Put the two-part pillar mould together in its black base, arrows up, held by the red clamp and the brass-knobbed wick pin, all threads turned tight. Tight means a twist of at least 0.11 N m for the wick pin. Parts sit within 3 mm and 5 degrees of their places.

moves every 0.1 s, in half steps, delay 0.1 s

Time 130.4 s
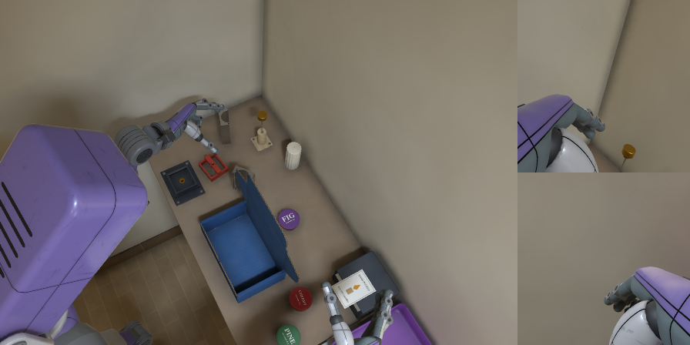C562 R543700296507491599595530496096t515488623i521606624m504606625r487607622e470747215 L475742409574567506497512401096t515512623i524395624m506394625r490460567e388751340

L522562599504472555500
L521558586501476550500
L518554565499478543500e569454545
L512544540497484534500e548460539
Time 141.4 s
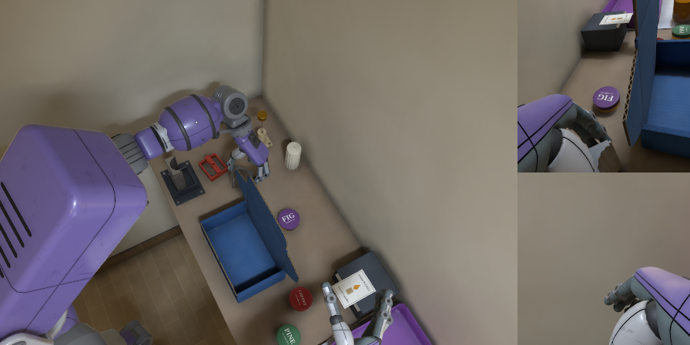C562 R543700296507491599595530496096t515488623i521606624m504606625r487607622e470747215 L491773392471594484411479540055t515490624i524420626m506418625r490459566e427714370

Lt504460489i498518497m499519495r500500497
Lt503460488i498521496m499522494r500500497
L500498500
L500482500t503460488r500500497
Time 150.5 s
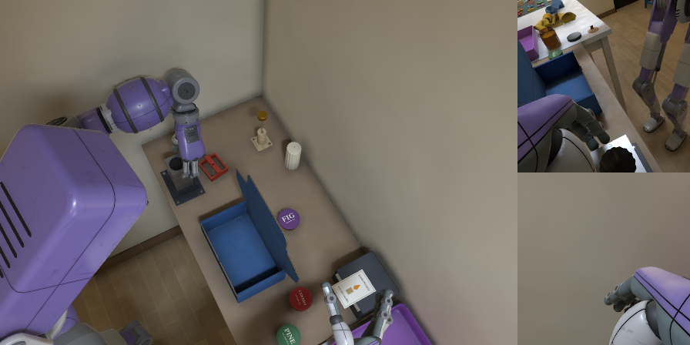C562 R543700296507491599595530496096t515488623i521606624m504606625r487607622e470747215 L450765397471596505457483589064t515492624i524413625m506413625r490458557e395716381

L500446500501498498500t500515499i500488500m500484500r500502506e487464519
L510452503501498496500t500513499i500492500m500488500r500501505e492468514
L522466504504496493500i500494499e499478510
L539494508507496487500m500498500
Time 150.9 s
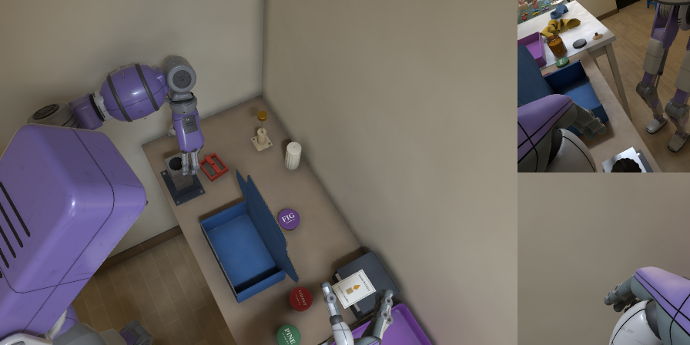C562 R542700296507491599595530496096t515488623i521606624m504606625r487607622e470747215 L451755398473596505456483588096t515510623i524397625m506395625r490460565e392709385

L554522516510494484500t500501500r500500501
L562554524514492477500
L562576533518490472500
L544588536518488463500
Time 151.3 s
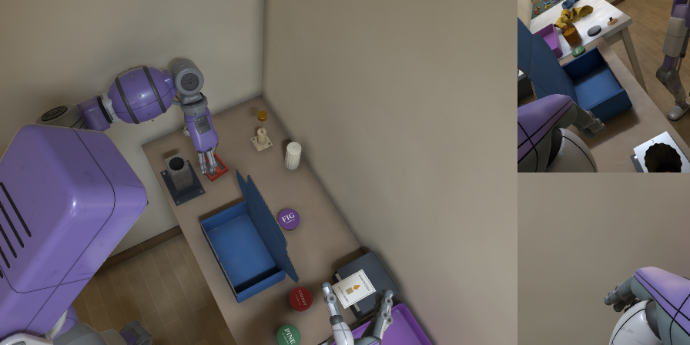C562 R543700296507491599595530496096t515488623i521606624m504606625r487607622e470747215 L462761402485598512449482584096t515512623i524396625m506394625r490460566e396710384

L526588534516488461500
L509578523512490468500
L501558511509494480500
L497532503505496489500
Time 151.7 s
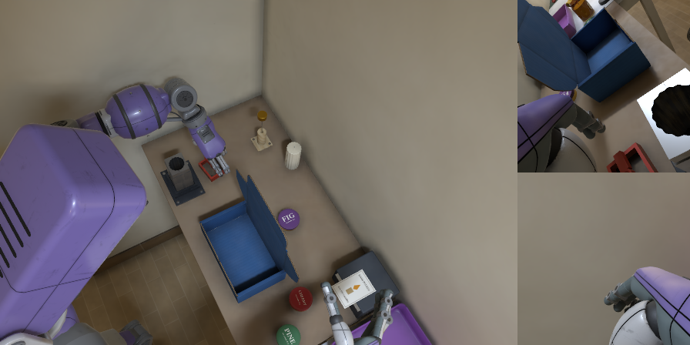C562 R542700296507491599595530496096t515488623i521606624m504606625r487607622e470747215 L468777407506598521439487579096t515512623i524396625m506394625r490460566e393718380

hold
L500502500
hold
L501504498t500498501i500502501m500503500
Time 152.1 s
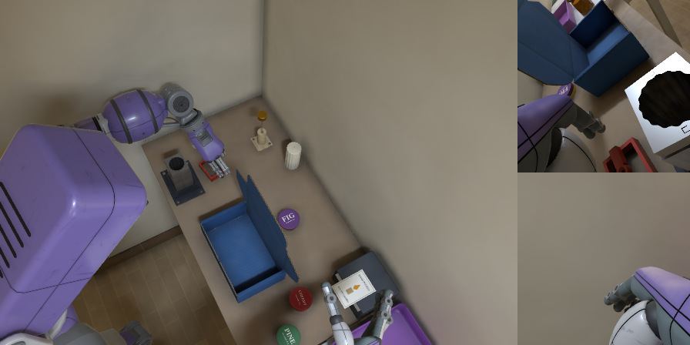C562 R542700296507491599595530496096t515488623i521606624m504606625r487607622e470747215 L468780408509597522438488578096t515512623i524396625m506394625r490460566e391720379

L501518498t500492501i500508500m500508500
L501536498500502500500t500488501i500511500m500512500
L500546500t500487501i500510500m500512500
L499542502i500510500m500512500
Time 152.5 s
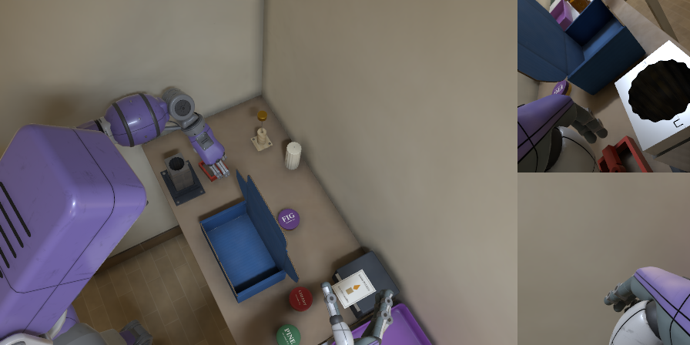C562 R542700296507491599595530496096t515488623i521606624m504606625r487607622e470747215 L468785407509597522439488578083t515503624i524407625m506404625r490460566e392721378

L500532500i500511500m500512500
L500520500t500497498i500510500m500512500
Lt500492499i500498500m500512500
L500504500t499500500i500500499m501500500
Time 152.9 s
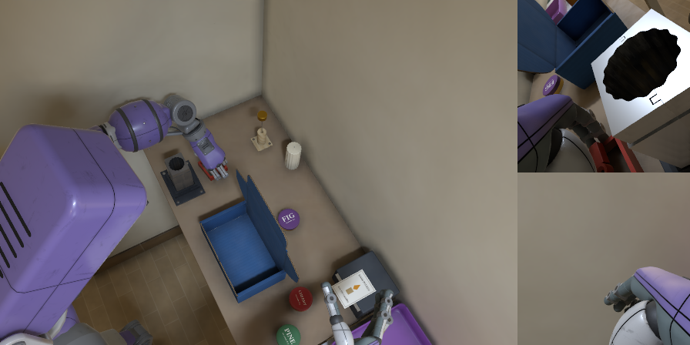C562 R543700296507491599595530496096t515488623i521606624m504606625r487607622e470747215 L468791408509597522439488578064t515497624i524418626m506418625r490460566e395723376

Lt500484500i500507499m500505498r500500499
Lt501469497i499516498m500513496r500500497
Lt503458493i498520497m499519495
Lt503460493r500500497
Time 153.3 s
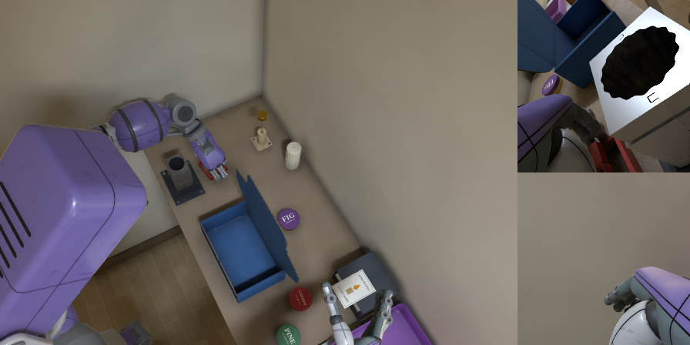C562 R543700296507491599595530496096t515488623i521606624m504606625r487607622e470747215 L468791408509597522439488578061t515494624i524418625m506419625r490460564e395723376

L500500500t503458491i498522496m500521494r500500497
L500492500
L500482500r500500497
L500468500
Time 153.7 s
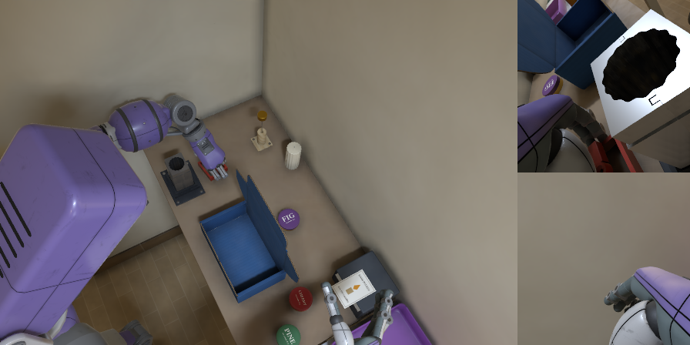C562 R543700296507491599595530496096t515488623i521606624m504606625r487607622e470747215 L468790407509597522439488578060t515493624i523418625m507419625r490460561e395723376

L500458500r500499497
L499456502
L500464500
L500480500r500499499
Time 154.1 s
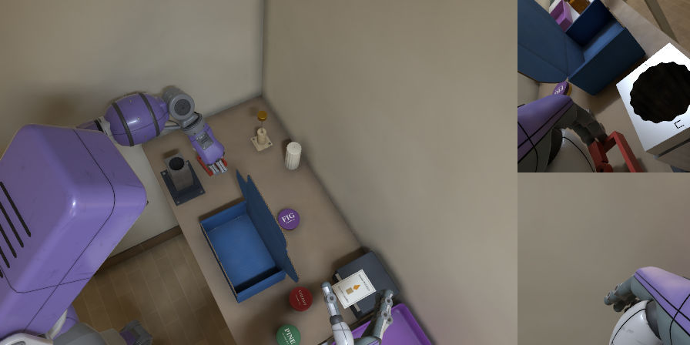C562 R542700296507491599595530496096t515488623i521606624m504606625r487607622e470747215 L468782408509597522439488578060t515493624i523418625m507419625r490459557e392721378

L500492500
hold
Lr500499499
hold
Le506510491
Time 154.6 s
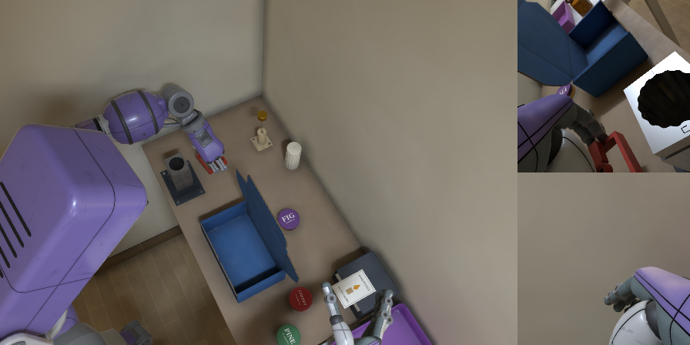C562 R543700296507491599595530496096t515488623i521606624m504606625r487607622e470747215 L468780408509597522439488578060t515493624i523418625m507419625r490458556e391720379

Le510520484
L500500500e513526481
Le513526481
hold
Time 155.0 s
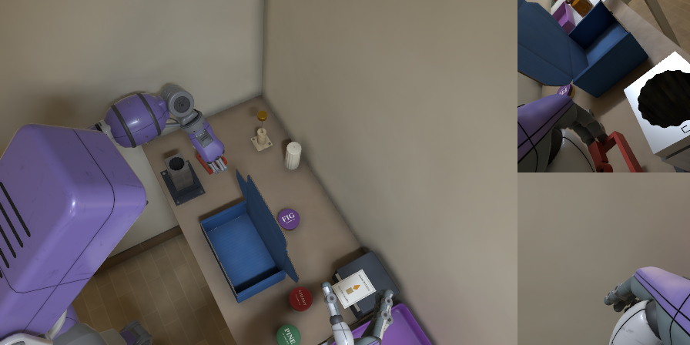C562 R543700296507491599595530496096t515488623i521606624m504606625r487607622e470747215 L468780408509597522439488578060t515493624i523419625m507419625r490457556e393723376

hold
hold
hold
L500480500
L498458499
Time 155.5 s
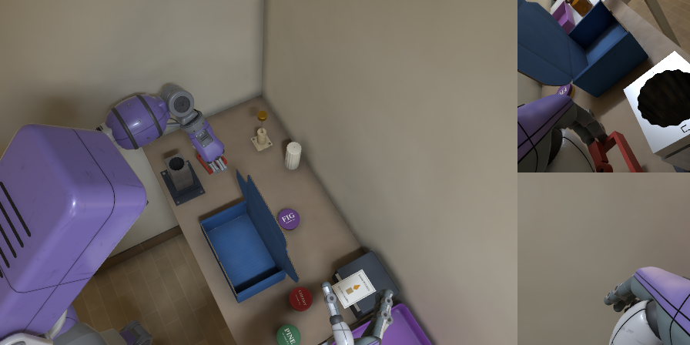C562 R543700296507491599595530496096t515488623i521606624m504606625r487607622e470747215 L468780408509597522439488578060t515493624i523418625m507419625r490457556e394725374

L492432498500504500500
L485420494500506500500
L480412482498508499500e477488510
L473422470498510499500e469492506
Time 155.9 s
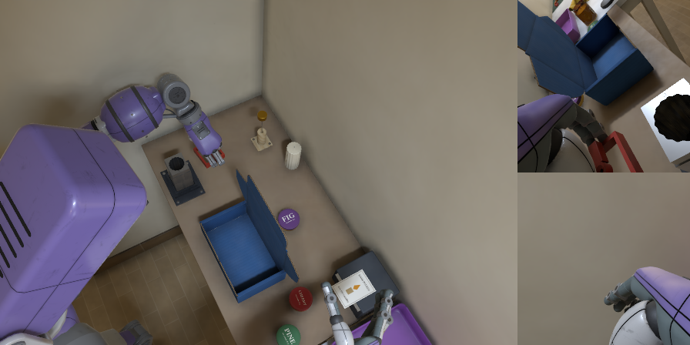C562 R543700296507491599595530496096t515488623i521606624m504606625r487607622e470747215 L467768407510597522440488579060t515493624i523418625m507419625r490457556e391723377

L461442461498514499500t504459492m499522495
L447462459498514499500
L432488461498512501500
L429504469498510501500
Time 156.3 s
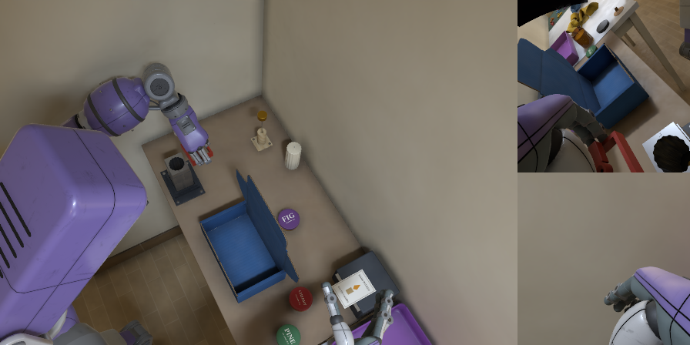C562 R543700296507491599595530496096t515488623i521606624m504606625r487607622e470747215 L459756400512597521447489584060t516494625i523419625m506419625r490457556e382722378

L443518479498508501500
L464524488499506502500
L483520495
hold
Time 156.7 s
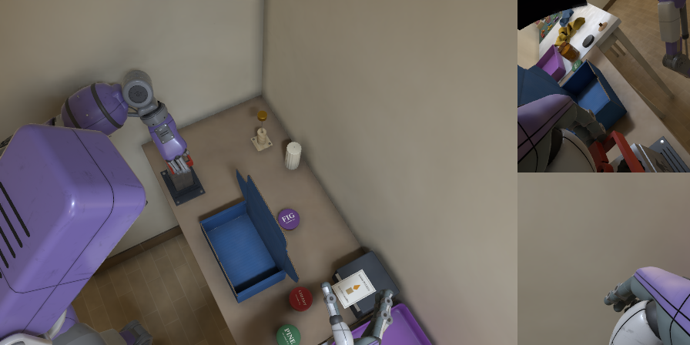C562 R542700296507491599595530496096t515488623i521606624m504606625r487607622e470747215 L448758395513597519452489587060t517494625i523419625m506419625r490457556e371722376

Lt501458491i499522496m499521494
hold
hold
L500504500501502498500
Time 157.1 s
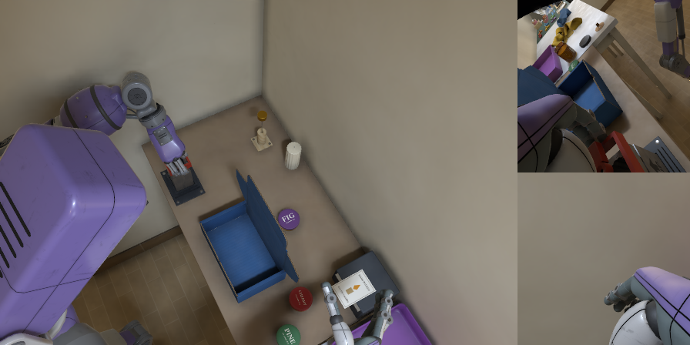C562 R543700296507491599595530496096t515488623i521606624m504606625r487607622e470747215 L447759395512597519453489587060t516494624i523419625m505419625r490457556e370722375

L499510502501506496500
L498512501501506496500
L498512499
L498512499
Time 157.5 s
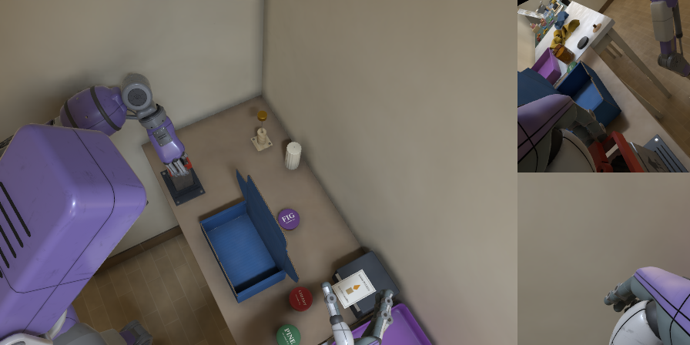C562 R543700296507491599595530496096t515488623i521606624m504606625r487607622e470747215 L447761395515597519455489589060t516494624i523419625m505419625r490457556e370723375

L500512500
L500512500
L500512500
L500512500
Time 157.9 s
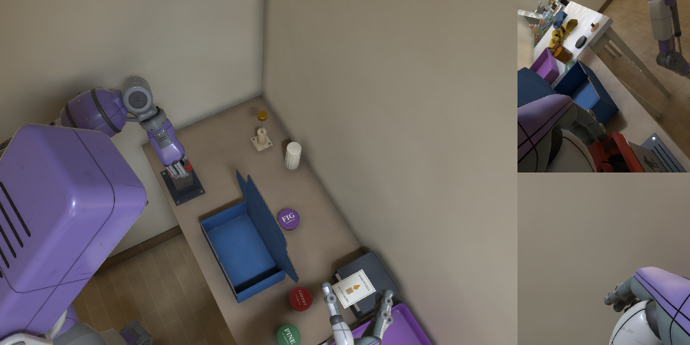C562 R543700296507491599595530496096t515488623i521606624m504606625r487607622e470747215 L447763395515597519455489589060t516494624i523419625m505419625r490457556e369723374

L500512500502502501500
L500512500
L500510500
L500508500
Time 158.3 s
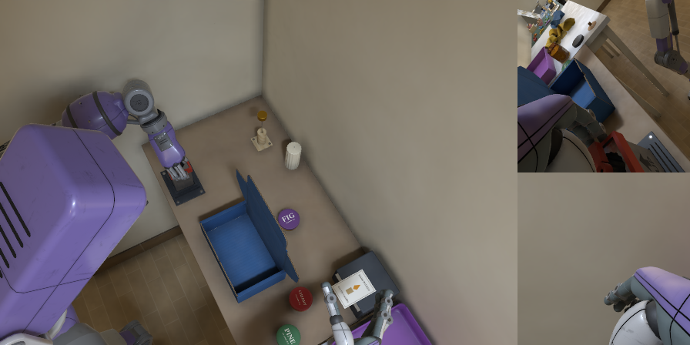C562 R543700296507491599595530496096t515488623i521606624m504606625r487607622e470747215 L447766395515597520456488589060t516494624i523418625m505419625r490457556e370724374

L500506500
hold
Lt501458491m500521494
Lt500468495i499517498m500516496
L500502500t500489500i500506500m500506499
L500500500500500500500t500501500i500499500m500499500
Lt500501500i500499500
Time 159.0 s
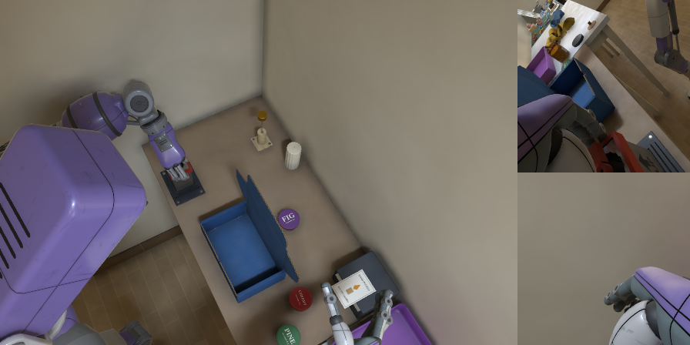C562 R542700296507491599595530496096t515488623i521606624m504606625r487607622e470747215 L447766395515597520456488589062t516495624i524418625m505419625r490457556e369724374

L499498502t500501500i500498500m500498500
L499492502t500501500i500498500m500498500
L500484500t500504500i500495500m500494500r500501502
L500472500t500506500i500490500m500489500r500501505
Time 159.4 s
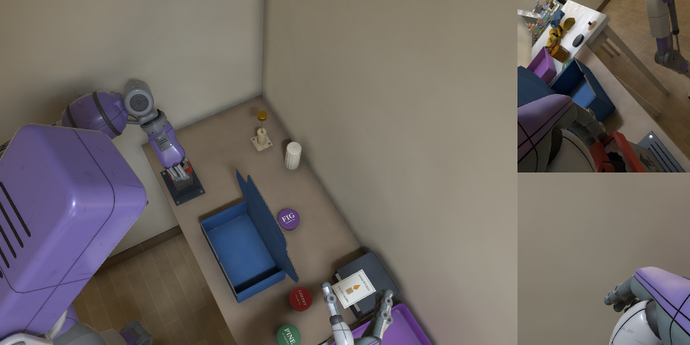C562 R543700296507491599595530496096t515488623i521606624m504606625r487607622e470747215 L447765395515597520456489589067t516497624i524415625m505416625r490457556e369724374

L500460500t499503500i500492500m500491500r500502506
L500452500m501495500r500502506
L502452501498498499500r500501505
L515458504498484501500t500499500
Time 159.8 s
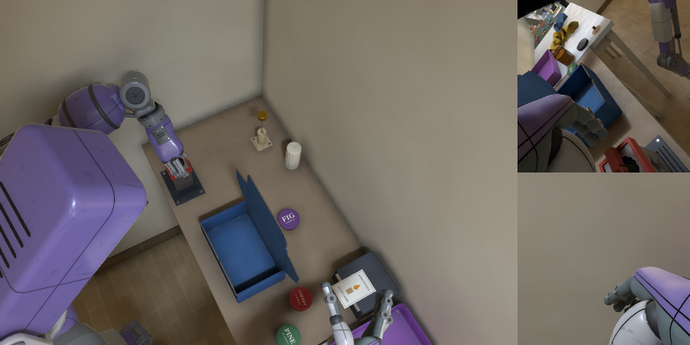C562 R543700296507491599595530496096t515488623i521606624m504606625r487607622e470747215 L447757395515597520456488589080t515501624i524407625m506406626r490460563e369722375

L532472511496468501500
L559488520493452502500t500499500r500500501
L581494531491442502500
L595496541492436500500
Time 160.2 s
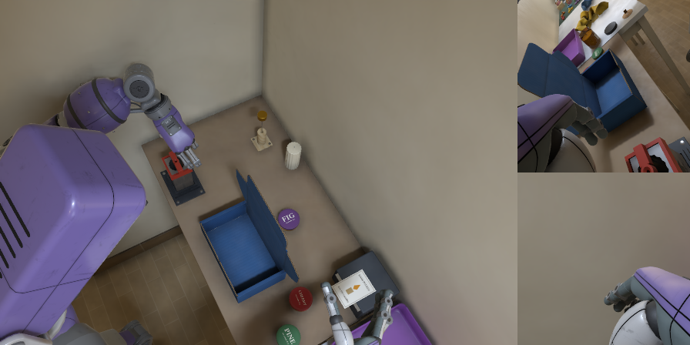C562 R542700296507491599595530496096t515488623i521606624m504606625r487607622e470747215 L455752398509598519435491575079t515501624i524406625m506406626r490460566e374721377

L599496549492434500500
L595494556492432498500
L594492560490432497500
L592488565491432496500
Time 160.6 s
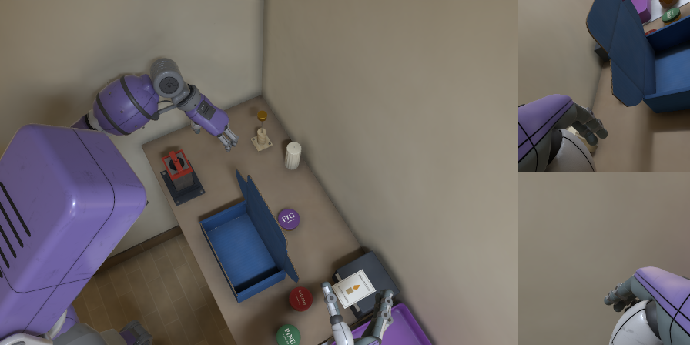C562 R543700296507491599595530496096t515488623i521606624m504606625r487607622e470747215 L474751408500599515408495538079t515500624i524406625m506406626r490460566e390722378

L589488564493434496500
L584488565493434496500
L580490564493434494500
L572496558493436494500
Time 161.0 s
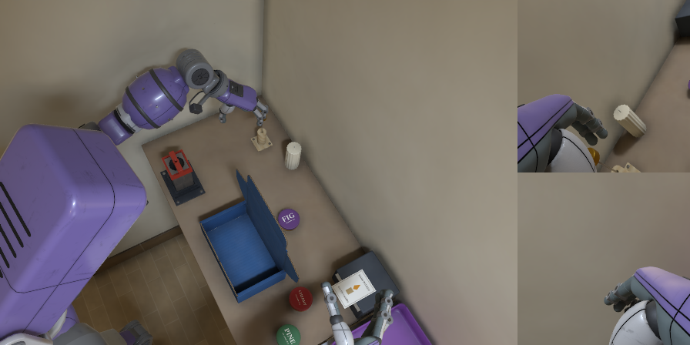C562 R543700296507491599595530496096t515488623i521606624m504606625r487607622e470747215 L492748421497600507400498493079t515500624i524406625m506406626r490460566e408717377

L560506549495444495500
L539518533497456495500
L522526518499470496500
L510522509501482496500
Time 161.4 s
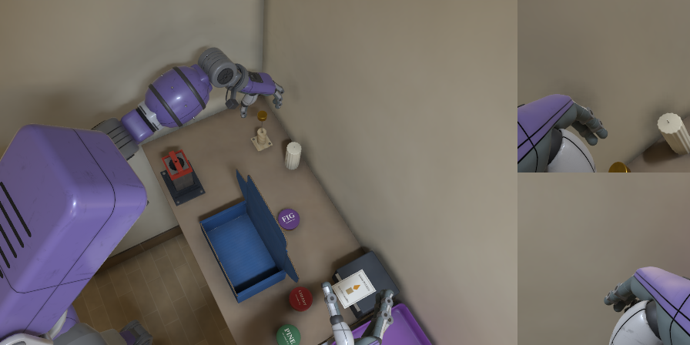C562 R543700296507491599595530496096t515488623i521606624m504606625r487607622e470747215 L503750429499600502409500458079t515500624i524406625m506406626r490460566e422710375

hold
hold
L500500500500500500500
hold
hold
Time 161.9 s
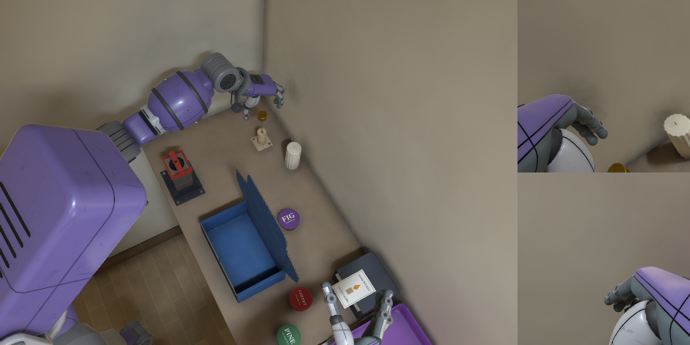C562 R543700296507491599595530496096t515488623i521606624m504606625r487607622e470747215 L503752430500600502412501453079t515500624i524406625m506406626r490460566e423710374

L500512500t500497500i500504500m500502500
L500522500t500491500i500509500m500508500
L499530498t500488500i500513500m500512500
L500526500t500488500i500513500m500512500
